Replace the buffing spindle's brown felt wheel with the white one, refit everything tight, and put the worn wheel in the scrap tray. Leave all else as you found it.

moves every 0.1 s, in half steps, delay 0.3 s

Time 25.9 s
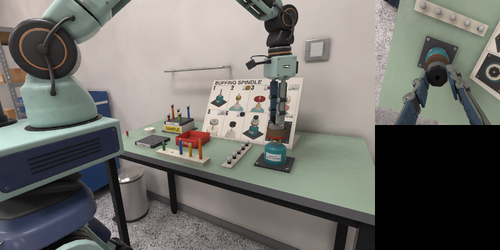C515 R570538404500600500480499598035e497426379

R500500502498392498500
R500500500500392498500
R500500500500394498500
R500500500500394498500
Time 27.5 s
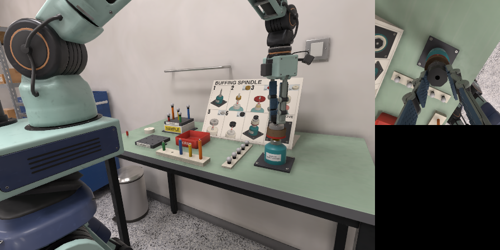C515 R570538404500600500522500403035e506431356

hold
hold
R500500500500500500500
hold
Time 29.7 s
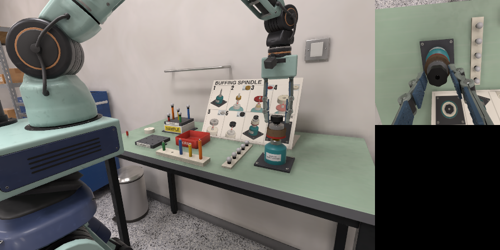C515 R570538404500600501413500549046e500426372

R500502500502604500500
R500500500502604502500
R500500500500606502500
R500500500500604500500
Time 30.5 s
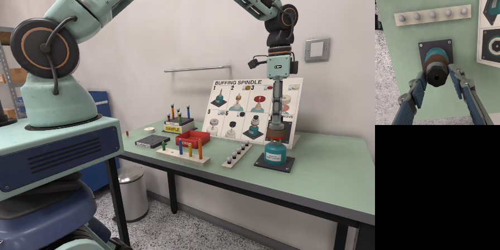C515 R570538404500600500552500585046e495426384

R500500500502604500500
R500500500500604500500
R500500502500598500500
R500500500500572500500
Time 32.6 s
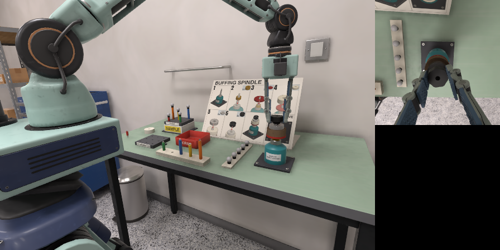C515 R570538404500600500598500478035e491429395

R502498498500392500500
R502498500500394500500
R502498500500394498500
R502498500500394498500e511494465
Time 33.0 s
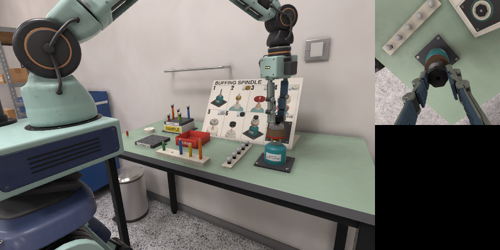C515 R569538404500600500583500556035e493427389

R504498501498392500500
R504498501498392500500
R504498501498394498500
R504498503498392498500
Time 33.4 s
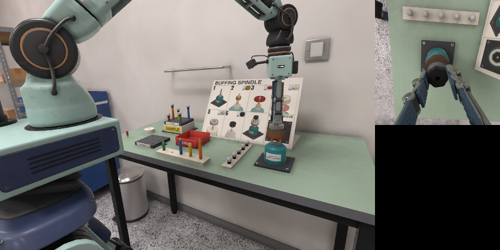C515 R569538404500600500516500599035e495426382

R504498503498394498500
R504496503498394498500
R504496503498396498500
R504496503498394498500
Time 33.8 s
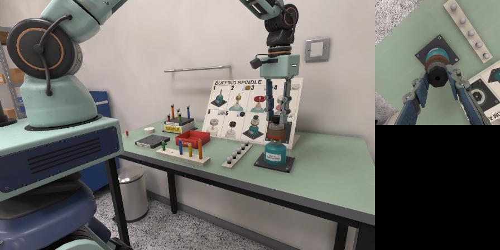C515 R569538403499600500439499579035e498426376

R501496504500392498500
R501496504500392498500
R501496504500392498500
R499496504500392498500
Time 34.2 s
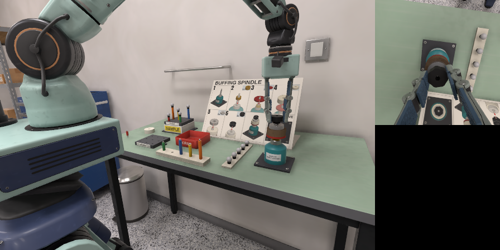C515 R570538403499600500401499511035e500426370

R499496504500396498500
R500496502500394498500
R500496502502392500500e511510463
R498496502502392500500
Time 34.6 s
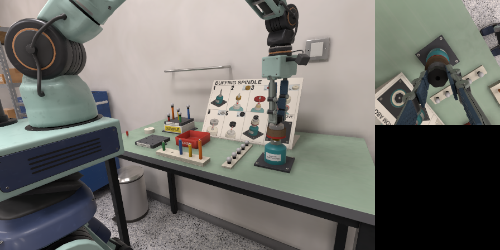C515 R570538404500600499431499428035e503428363

R498496502500392500500
R498496500500394500500
R498496500500404500500
R498496500500440500500
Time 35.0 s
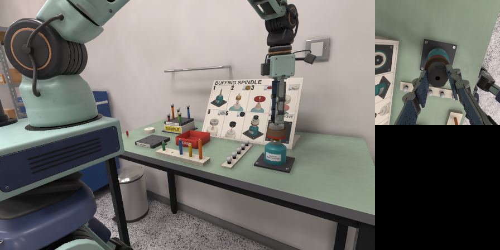C515 R570538404500600500496500400035e505430358

R498496500500478500500
hold
hold
hold
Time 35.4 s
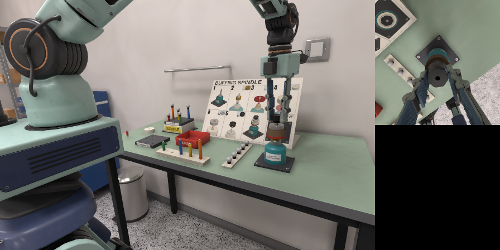C515 R570537404500600500551500414035e507432353

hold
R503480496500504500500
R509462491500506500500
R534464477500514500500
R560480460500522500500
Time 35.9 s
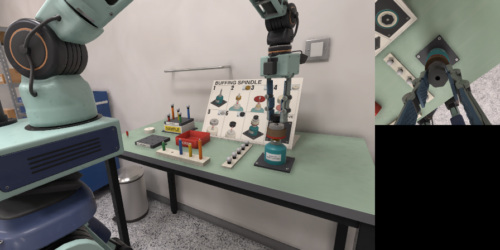C515 R570537404500600500551500414035e507432353

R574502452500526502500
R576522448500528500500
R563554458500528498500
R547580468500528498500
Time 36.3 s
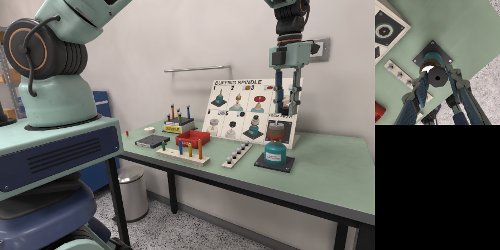C515 R577531399500600500542500409037e507433353

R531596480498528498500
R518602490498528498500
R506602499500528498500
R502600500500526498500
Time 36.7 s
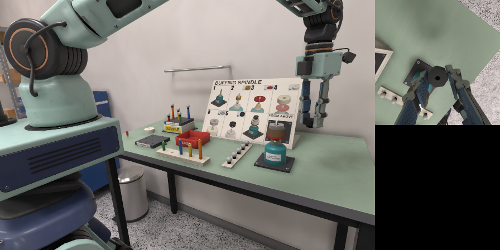C515 R590541390499600501521501402036e515447354

R502582500500520498500e512544502
R500560500500512498500e508534499
R500540500
R498524502500500500522
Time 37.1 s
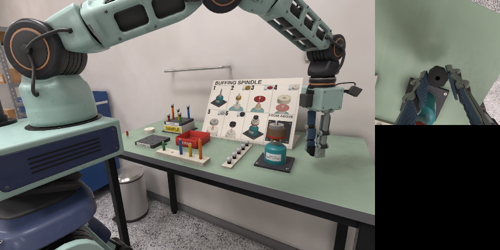C515 R593564388499600500500500400035e519459356

R500510500
hold
hold
hold
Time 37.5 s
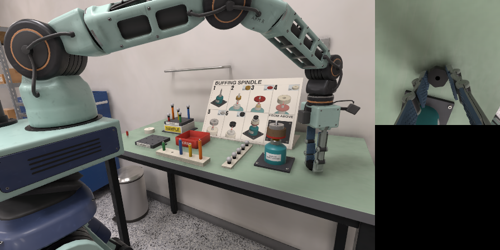C515 R593573389500600500495500400036e521465356

hold
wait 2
R500474500
R500446500500502500506
R500418500500504498500
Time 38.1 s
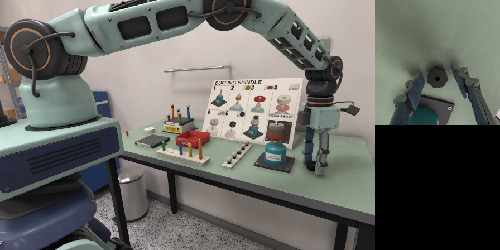C515 R593574388500600500495500400058e521466356

R498408502500504500500
R496400501500506502500
R491404505500506502500
R480406513500506500500
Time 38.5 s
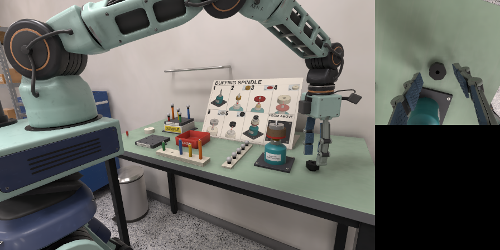C515 R593563388501600500494500400064e519458355

R464416523500506500500
R444438536500506502500
R431466547500506502500
R433490547500506502500
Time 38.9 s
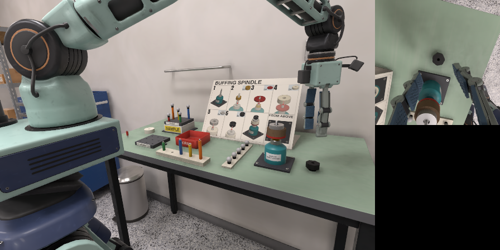C515 R591542390501600500490500401064e514445355

R442506540500504502500
R455520530500504502500
R466528523e498498502
R484536512
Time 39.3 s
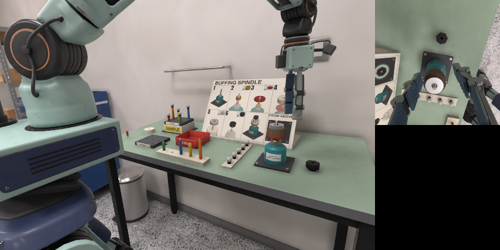C515 R577533399501600500485500401064e506432356

R496538501502502500500
R500530500
R500514500
hold
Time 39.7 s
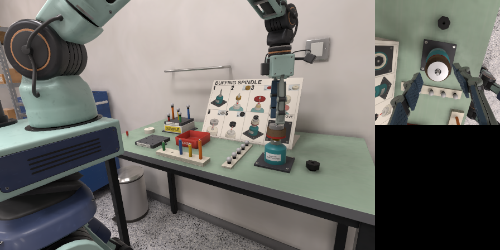C515 R570539404500600500483500401064e505431358

hold
R500500500500500500460
R500500500500500500460
R500500500500500500460
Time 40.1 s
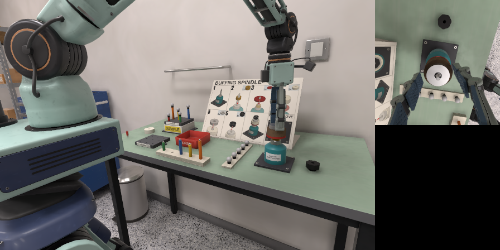C515 R570543404500600500482500402064e506433358

R500500500500500500460
R500500500500500500460
R500500500500500500490
R500500500500500500490
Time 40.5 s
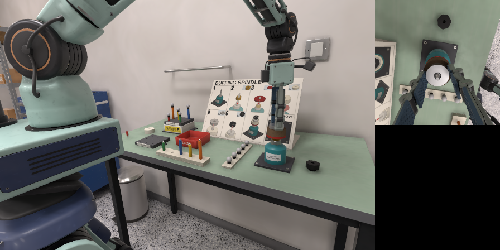C515 R570543404500600500482500402043e507433358

R500500500500500500490
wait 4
R500480500
R500458500
R501448492
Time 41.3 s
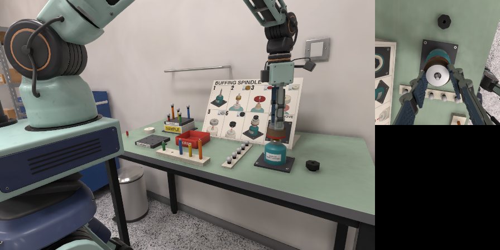C515 R570543404500600500482500402042e506433358

R503454480
R511466451500504502500
R516484419500506502500
R520502402500506500500
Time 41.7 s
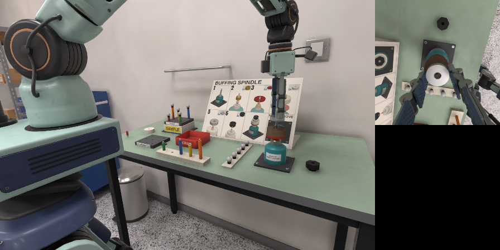C515 R570534403501600500482500402042e504429357

R520518400500506500500
R518548418500506500500
R516576434498508500500
R511596455498508500500
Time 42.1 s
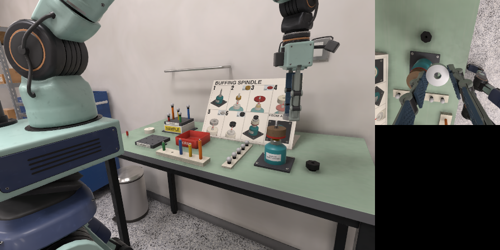C515 R573532385500600500478501402042e502427349

R505600477500506498500
R502604488500506498500
R501600496498506500500
R500584500
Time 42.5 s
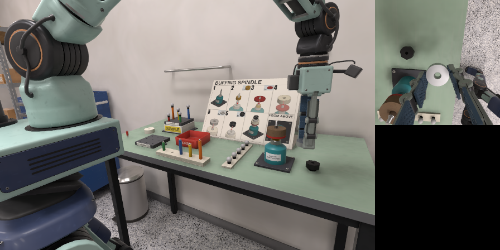C515 R576552372500600500472500404042e508436342

R500562500500502498500
R500540500
R500526500500502498521
R500512500
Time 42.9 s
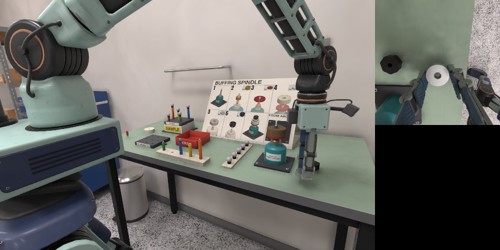C515 R576570371499600500470499405042e513444344

R500502500500500500500
hold
hold
hold
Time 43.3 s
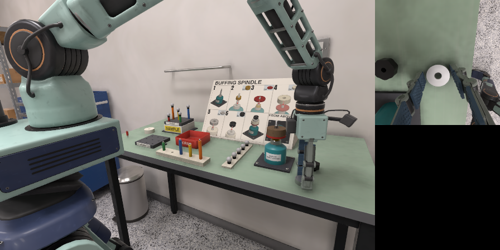C515 R576574371500600500469500405064e515448344

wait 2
R500470500
R500436500500498500514
R500410500500496500500
R498398502500494502500
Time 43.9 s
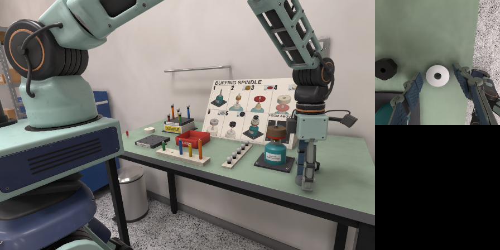C515 R576574371500600500469500405064e515448344

R497390510500494502500
R495390518500494500500
R492404541500494500500
R486422567500494502500
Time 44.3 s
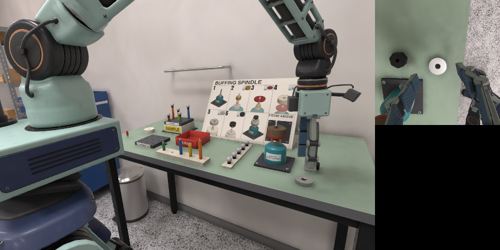C515 R576557371500600500471500404078e509438343

R483452590500494502500
R479480602500492502500
R480504598500494500500
R484520587500494500500
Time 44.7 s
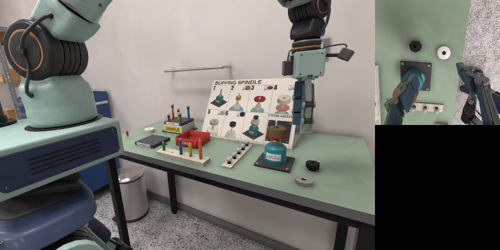C515 R574536380501600500476500403078e503428346

R488536555
R495546523502496500500
R499550506e519524497
R500546502
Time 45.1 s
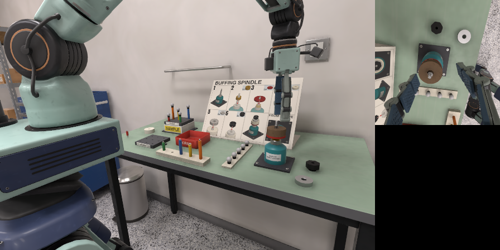C515 R570535401500600500481500402078e504429357

R500532500
R500514500
R500504500
hold
